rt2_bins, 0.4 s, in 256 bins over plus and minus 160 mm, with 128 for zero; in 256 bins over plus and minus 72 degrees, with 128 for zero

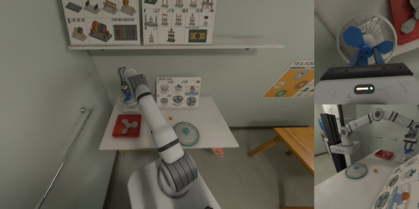R 787 55 159, 0 -1 -100, -73 68 -1, 40. Base. Head -24 46. Camera -3 117 789, 64 -28 -72, -41 -91 0

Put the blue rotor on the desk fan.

0 128 128 126 128 128 128 185 128 128 128 128 128
